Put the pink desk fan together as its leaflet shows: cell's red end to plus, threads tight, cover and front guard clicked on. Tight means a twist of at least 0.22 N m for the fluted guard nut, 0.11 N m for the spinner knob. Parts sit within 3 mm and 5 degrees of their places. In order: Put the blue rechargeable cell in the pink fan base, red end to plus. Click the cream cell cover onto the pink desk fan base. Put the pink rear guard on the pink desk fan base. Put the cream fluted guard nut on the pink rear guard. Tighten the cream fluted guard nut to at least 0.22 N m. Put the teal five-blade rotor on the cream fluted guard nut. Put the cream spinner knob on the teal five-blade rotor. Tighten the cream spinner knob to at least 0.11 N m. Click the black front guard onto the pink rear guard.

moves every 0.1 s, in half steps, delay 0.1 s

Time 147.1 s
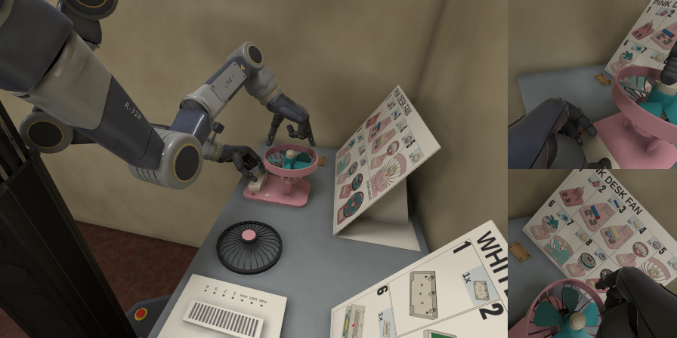C532 R521581409500600500600500494071t515488623i515604624m506543575r490540566l479539560e461554344 L498613419562570463447502415020t520478624i517429625m506456573r491460564l479460558e383557387

hold
hold
R495500489503500501500t500509501i500496501
R490500476506500499500t500517501i500488501
R481502458511500498500t500515501i500488501
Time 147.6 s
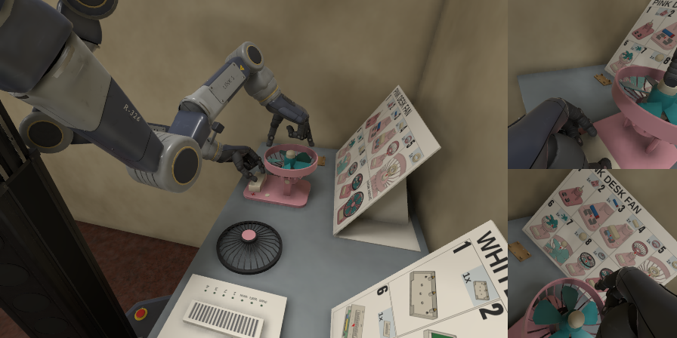C532 R520581407500600502600500494059t515497624i515598626m506543575r490540566l479539560e460556341 L498613419561570463447502415020t520478624i517429625m506456573r491460564l479460558e383557387

R473500441514498500500t500513500i500491499
R467500424519498500500t500507500i500491499
R462502413521498499500t500507500i500490500
R458502406523498500500t500505500i500494500
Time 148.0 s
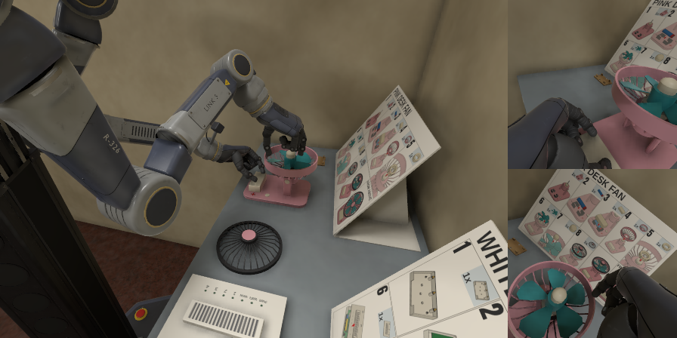C532 R513581392501599516600500495039t515510624i515584625m506543575r490540566l479539560e450565323 L498613419562570463447502415020t520478624i517429625m506456573r491460564l479460558e383557387

R458502406523498500500t500504500i500496500
R459508408523498500500t501514499i501487499m500500498r500500498l500501498
R460516409523500500500t500502500i500496500m500500499r500499500l501500500
R460526414523500500500t500497500i499503500m500500501r500500501
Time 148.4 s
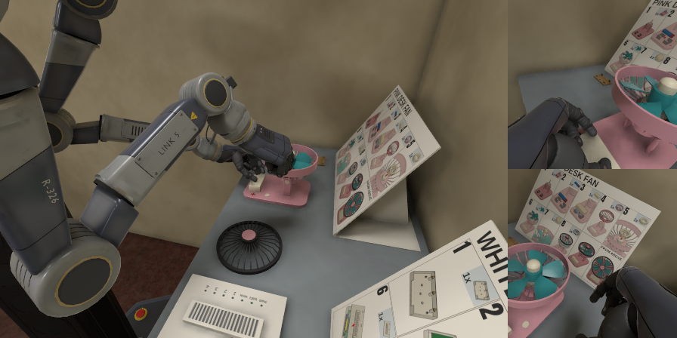C532 R504583372501594534600500496024t515520624i516573625m506544573r490540565l479539559e433568298 L498613419562570463447502415020t520478624i517429625m506456573r491460564l479460558e383557387

R463536417523498500500m500500501l500500501
R465548421523498500500
R466554427523498500500i500501500
R472550437522498501500
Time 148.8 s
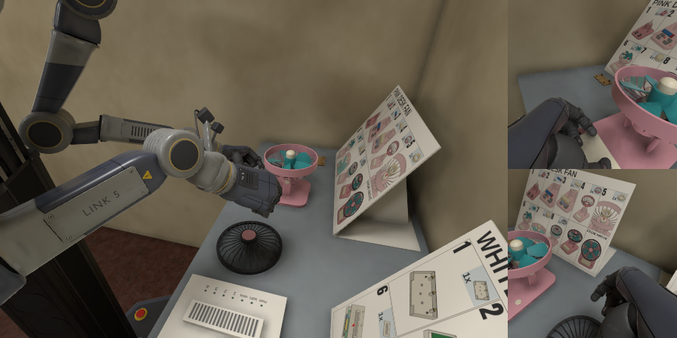C532 R496592355501587550600500498033t515513624i515580625m506543574r490540566l478539560e413557275 L498613419562570463447502415020t520477624i517428625m506456573r491460564l479460558e383557387

R477544448517500501500e464448438
R485532465512500500500
R491520478506500499500
R496510490504500500500
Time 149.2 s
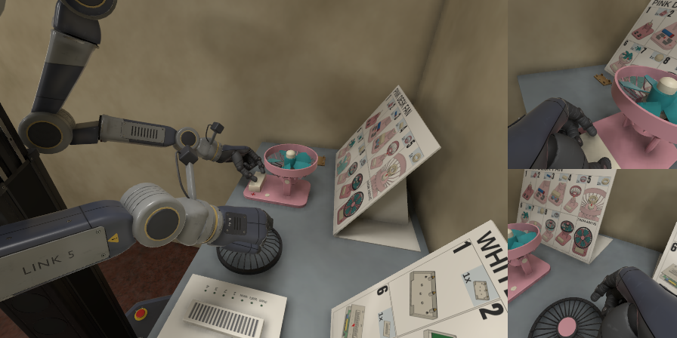C532 R492599346501581558600500498034t515513624i515580625m506543574r490540566l478539560e407548265 L498613419562570463447502415020t520477624i517428625m506456573r491460564l479460558e383557387

hold
R501500502
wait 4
R502500503
hold
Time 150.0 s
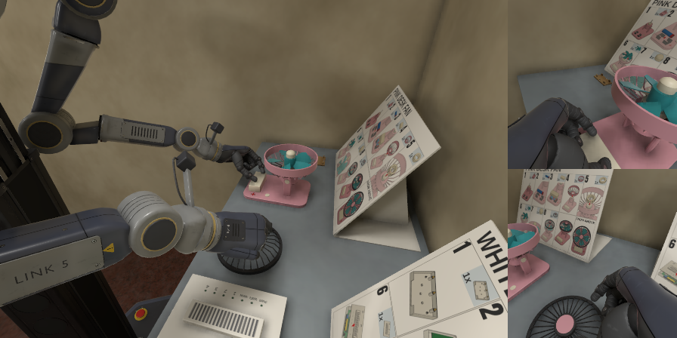C532 R492599346501581559600500498034t515513624i515580625m506543574r490540566l478539560e407548264 L498613419562570463447502415020t520477624i517428625m506456573r491460564l479460558e383557387

hold
hold
R500508512
R500516523
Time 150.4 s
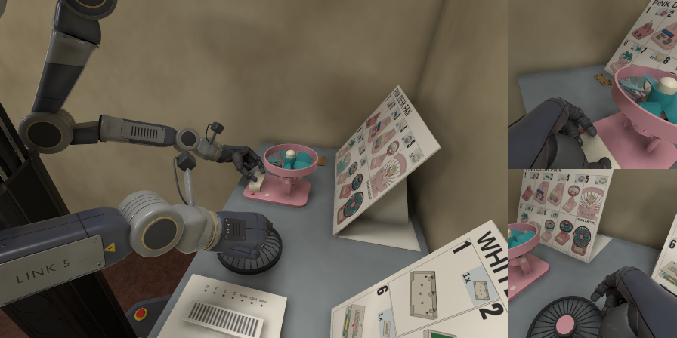C532 R492600347501581559600500498034t515513624i515580625m506543574r490540566l478539560e407548265 L498613419562570463447502415020t520477624i517428625m506456573r491460564l479460558e383557387

R502526537
R503536546
R502540541497500499500
R501538532
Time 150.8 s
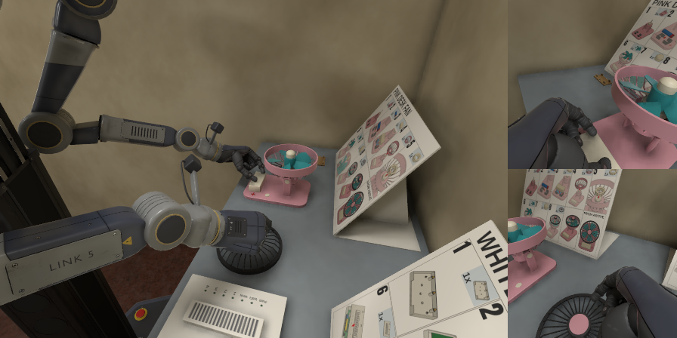C532 R492607355501581558600500498034t515513624i515580625m506543574r490540566l478539560e408554273 L498613419562570463447502415020t520477624i517428625m506456573r491460564l479460558e383557387

R500534519500500500500
R500528507t500505500i500496500
R501520502i500495500
R501512502t500505500i500495500
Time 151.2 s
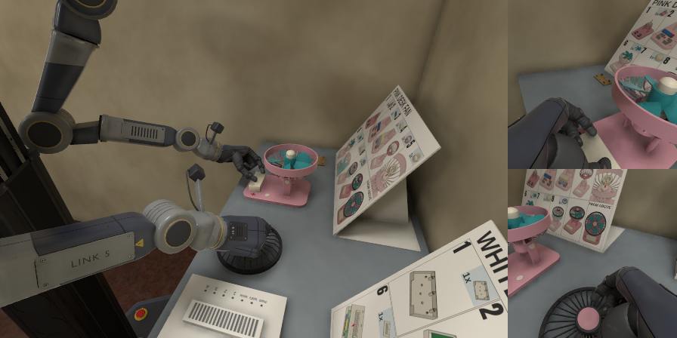C532 R492613358501581559600500498029t515516624i515577625m506543574r490540566l478539560e409556276 L498613419562570463447502415020t520477624i517428625m506456573r491460564l479460558e383557387

Rt500504500i500495500
Ri500495500
Rt499504500i500495500
Rt499504500i500495500
Rt499500500i500495500
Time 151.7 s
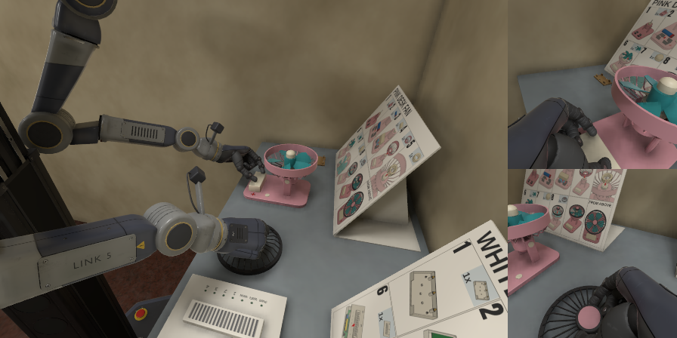C532 R492614358501581559600500498022t515520624i515572626m506543574r490540566l478539560e408556277 L498613419562570463447502415020t520477624i517428625m506456573r491460564l479460558e383557387

Ri500494500
Rt501513497i502487497m500500499r500500499l501500499
Rt502528493i503476492m500500497r500500497l501500497
Rt503533490i504472490m500500497
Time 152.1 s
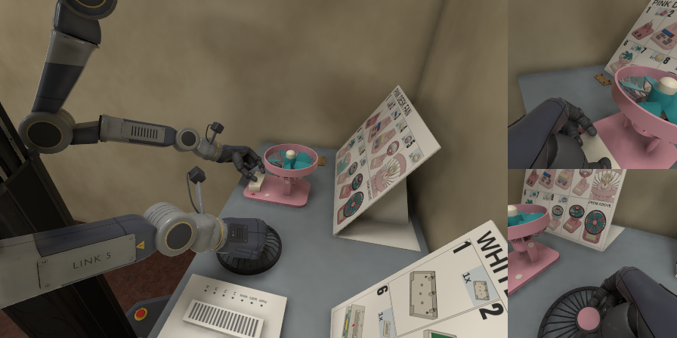C532 R492614358501581559600500498020t515521624i515569625m506543573r490540565l479539559e408556277 L498613419562570463447502415020t520477624i517428625m506456573r491460564l479460558e383557387

Rt502524494i503480494m500500497r500500497l501500497
Rt502524493m500500497r500500497
Rt502524494m500500497r500500497l500500498
R501496502t501517496i502486496m500500497r500500497l500500498
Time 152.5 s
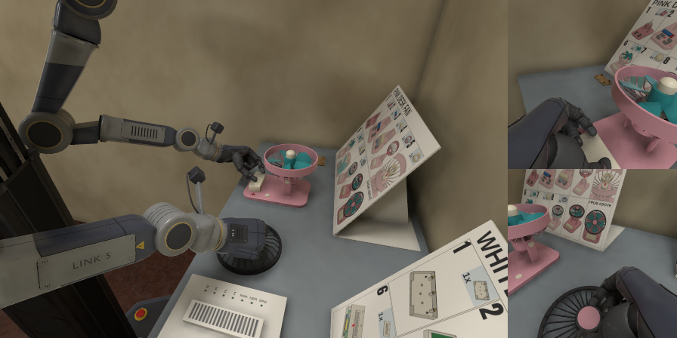C532 R492614358501581559600500498020t515522624i516569625m506543569r490540561l479539555e408556277 L498613419562570463447502415020t520477624i517428625m506456573r491460564l479460558e383557387

R502486503m500500497r500500497l500500498
R505470508t501516496m500500497l500501498
R508456514500498500500m500500497r500501498l500501498
R514440522500494500500
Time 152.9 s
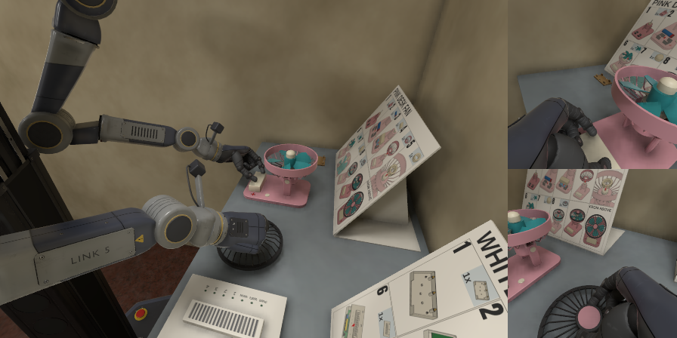C532 R493608359501581559600500499020t515522624i516570625m506544565r491540558l479540553e409556276 L498613419562570463447502415020t520477624i517428625m506456573r491460564l479460558e383557387

R520426532500492500500t502516497m500501498r499501498l500501499e534516502
R523416540500490500500
R528414544500490500500
R530414548500490500500r500502499l500501499
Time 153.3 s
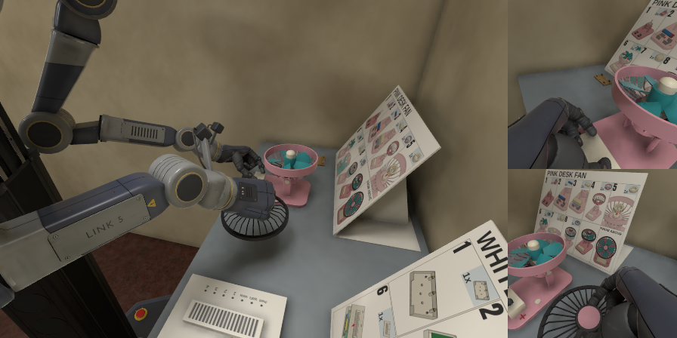C532 R497590367497581559600500505020t515522624i516570625m506545563r490541557l478541552e418561280 L498613419562570463447502415020t520477624i517428625m506456573r491460564l479460558e383557387

R530420552500490500500
R534434559500490500500
R540450567500490500500
R545468576498490501500
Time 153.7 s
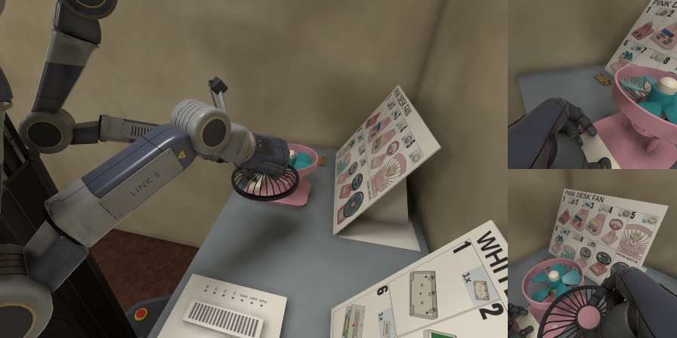C532 R505575379493581558599500513020t516522624i516570625m506545563r490543556l478542551e431567296 L498613419562570463447502415020t520477624i517428625m506456573r491460564l479460558e383557387

R548482581500490500500
R551492586500490500500t502518496i502483496
R551498586500490500500t502521494i502479494
R546500577500492500500t503525493i503476493
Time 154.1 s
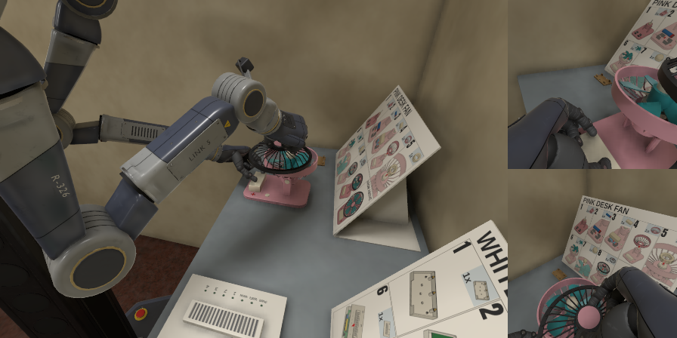C532 R515573398487581557598501521020t516522624i515570625m506545563r490543556l478542551e445567315 L498613419562570463447502415020t520478624i517429625m506456573r491460564l479460558e383557387

R539502563501494497500t503528491i504473490
R528502544501496497500t503531490i505470489
R517500527500498500500t504534488i505466487
R507500512500498500500t503531489i502469488
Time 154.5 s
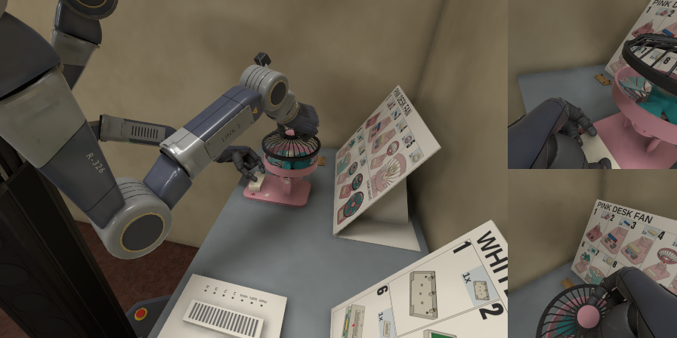C532 R522573408485581556597500525019t515523624i518570626m506545563r490543556l478542551e452565323 L498613419562570463447502415020t520478624i517429625m506456573r491460564l479460558e383557387

Rt504522494i501477493m500501499r500501499
Rt502515496i502485496l500500499
hold
hold
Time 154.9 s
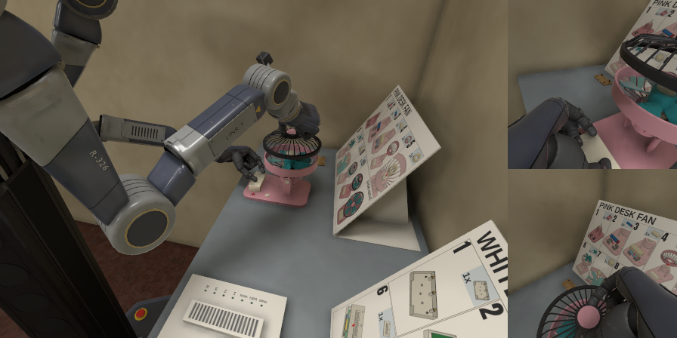C532 R522573409485581556597500526021t516522624i515570625m506545562r490544555l478542550e453565323 L498613419562570463447502415020t520478624i517429625m506456573r491460564l479460558e383557387

Rl500500501
hold
R499500498
hold
hold
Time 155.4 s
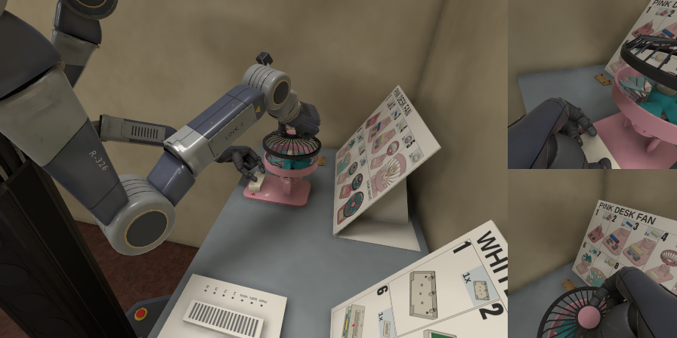C532 R522573408485581556597500526021t517522624i514570625m506545562r490544555l477542551e452565323 L498613419562570463447502415020t520478624i517429625m506456573r491460564l479460558e383557387

hold
R499506503501500497500
R499514503
R497524502501500494500t500515497r500500501l501500500
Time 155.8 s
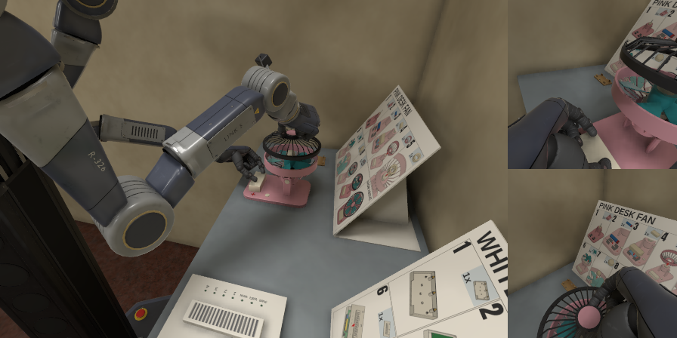C532 R522575409486581557597499526021t517522624i514570625m506545562r490544555l477542551e452565322 L498613419562570463447502415020t520478624i517429625m506456573r491460564l479460558e383557387

R497530502501500494500
R498532501
R500528500
R500524500
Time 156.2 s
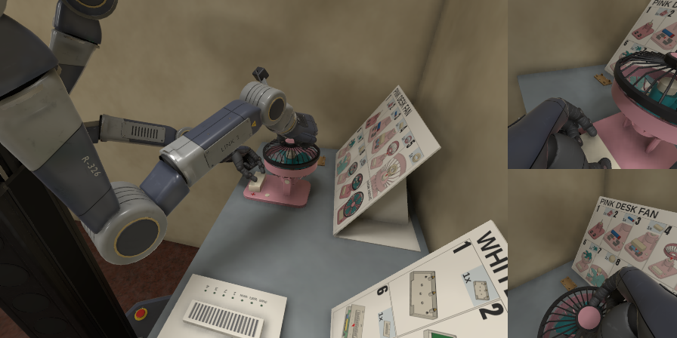C532 R522581409488581557597496526021t516522624i514570625m506545562r490544556l478542551e450566320 L498613419562570463447502415020t520478624i517429625m506456573r491460564l479460558e383557387

R500520500
R501518497
R501522497t499518496i503483496
R501528497t498522494i503480494m500500501
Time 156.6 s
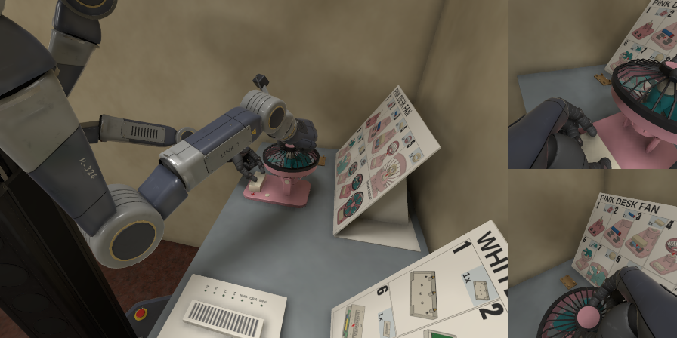C532 R522583409488581558597496526021t518522624i515570625m506545562r490544556l478542551e449566319 L498613419562570463447502415020t520477624i517428625m506456573r491460564l479460558e383557387

R501534497t498525493i503477493
R501536497t500528492i504473491
R501536497496502500500t500532490i505470489
Rt500535488i505467487
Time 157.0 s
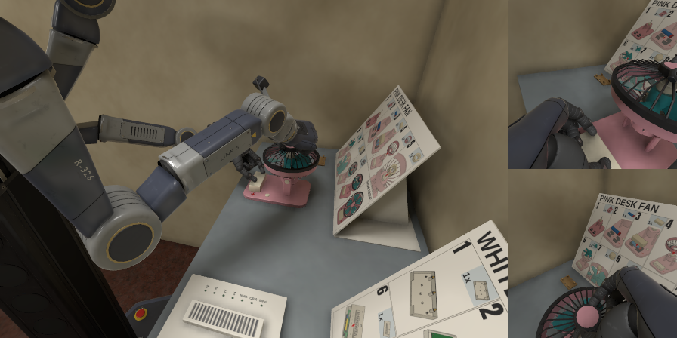C532 R522584408489580559597495526021t522521624i518569625m506546563r490544556l478542551e449566319 L497613418562570463447502415020t520477624i517427625m506456573r491460564l479460558e383557387

hold
hold
R498534501
hold
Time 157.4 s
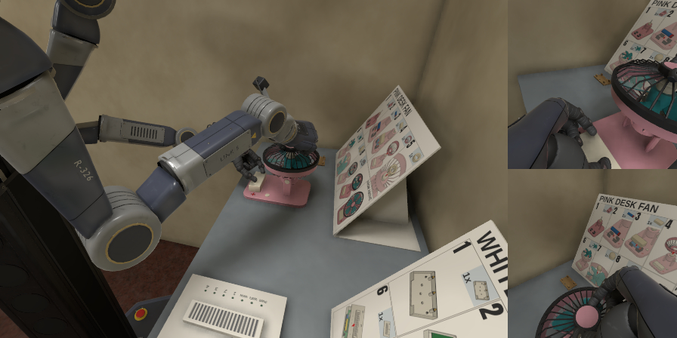C532 R522583408489580559596495526020t520522624i516569625m506546563r490544556l478542551e449566319 L497613418562570463447502415020t520477624i517427625m506456573r491460564l479460558e383557387

R498526501
R497516502t499527492i503475491
R498506504t499509498i501491498
R498498504t501499500i501500500
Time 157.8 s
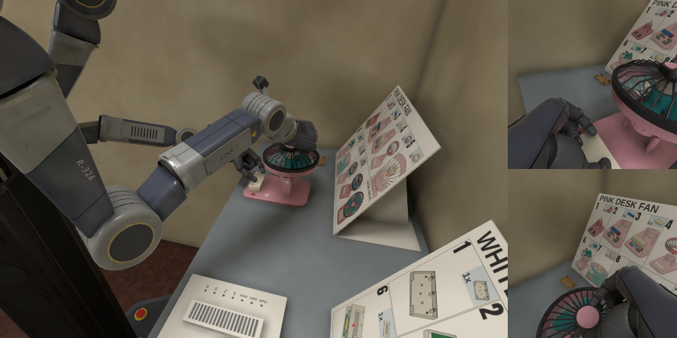C532 R522583409489581558597495526021t519522624i515569625m506546563r490544556l478542551e449566319 L498613419562570463447502415021t519478624i517428625m506456573r491460564l479460558e383557387

R498496504t501498500i501502500
Rt501497500i500503500
Rt501496500i500503500
Rt498494500i500506500m500499505r500498503l501498502
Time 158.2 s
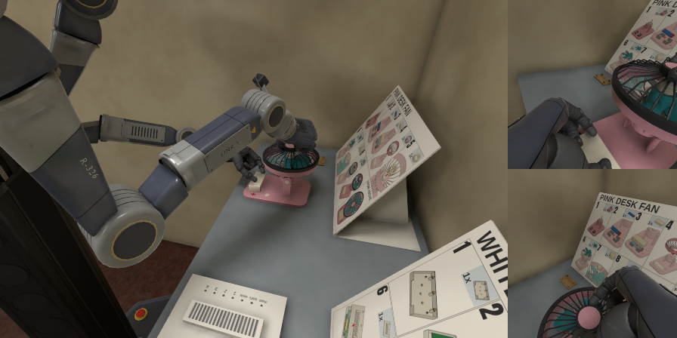C532 R521583409488581557597496525026t520518624i515573625m506546563r490544556l478542551e449566320 L498613419561570463447502415021t519478624i517429625m506456573r491460564l479460558e383557387

Rt497496500m500498507r500499503l500499503
Rt497499500m500498508r500499505l501498505
R500494500t498500500m500500505r500499503l500499504 L494516494
R498486497t498501500m500500504 L494510494
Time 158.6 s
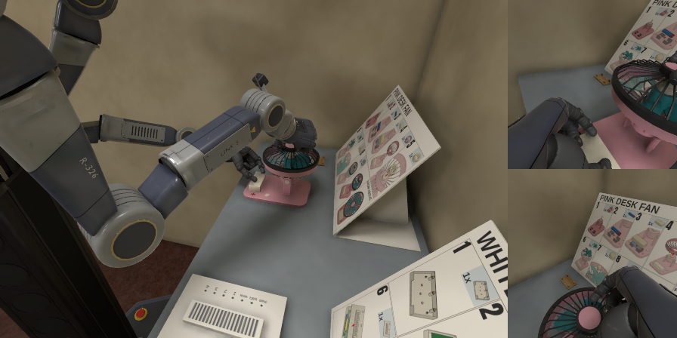C532 R521582409489581557597496525031t517515624i515578625m506543572r490542561l479540556e449566320 L498613419561570463447502415021t519478624i517428625m506456573r491460564l479460558e383557387

R491474489r500498504l500500502 L493496493
R481468477503500501500 L489482493
R466460457506500501500l500500502 L481464496501500502500i499499500
R454458441506500501500r500500502 L469448496502500503500t499502500i499498500m500500502r499500502l500500501
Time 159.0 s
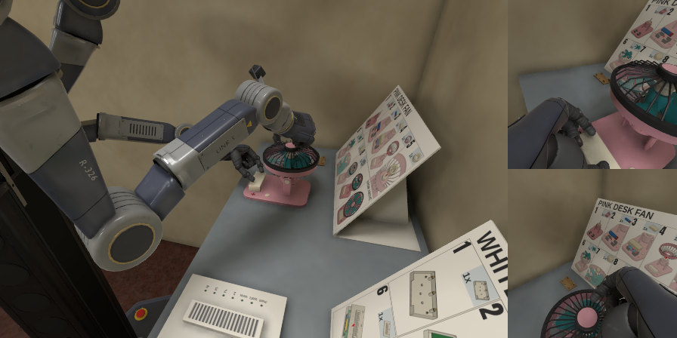C532 R518575404488580559597496525030t515515624i515578625m506543574r490540565l478540558e447567316 L496609418560571463446500416024t516480624i515426625m506456573r491460564l479460558e381555384

R451462436507500503500 L456444494503500505500e466468476
R461476449l501500501 L461454494505500504500r500500501e465470486
R480490475503498501500 L479478497l500501501
hold
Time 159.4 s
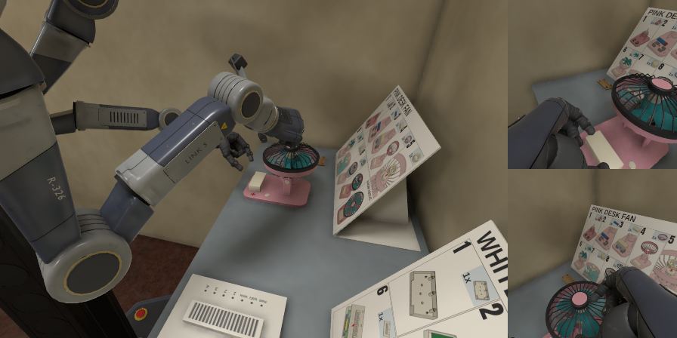C532 R510570394488578561597496525030t515515624i515578625m506543574r490540566l479540559e440568308 L488600417558574465447501415026t515481624i515425625m506456575r490460566l479461559e375549380

hold
hold
hold
R481482477t500498500i500502500 L478476495501500502500t500502500i500499500
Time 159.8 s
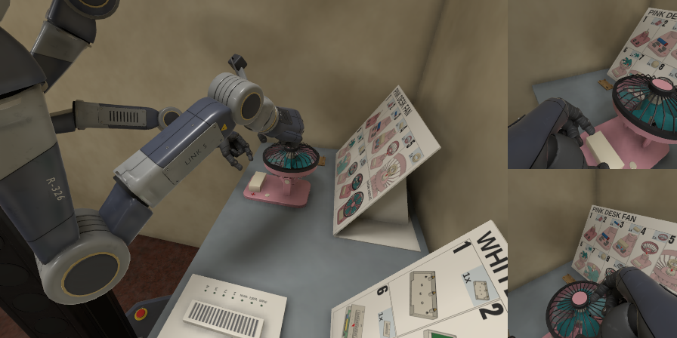C532 R510570394487578561597496525030t515515624i515578625m506543574r490540566l479540559e440568308 L488600417557574465447501415026t515481624i515425625m506456575r490460566l479461560e375550380

R464464457503500501500t500492500i500508500 L461454494502500503500t500509500i500491500
R458460448 L453448492503500505500
R460464452503500501500 L455452493503500505500
R475478471 L475470497
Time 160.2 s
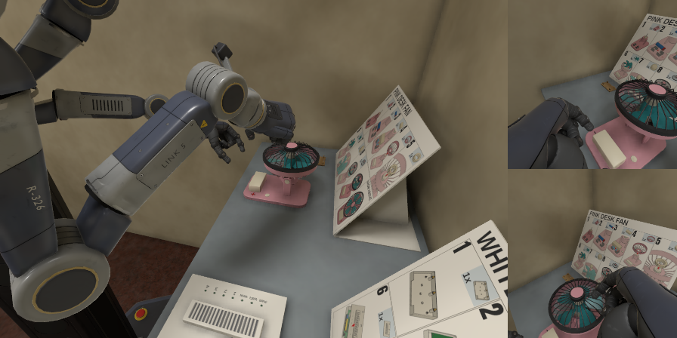C532 R502562385487577563597495525041t515508624i515586625m506543574r490540566l479540559e435568302 L479590416555576466447501415038t515490624i515416625m506456575r490460566l479461560e368541375

L493490500
hold
hold
hold
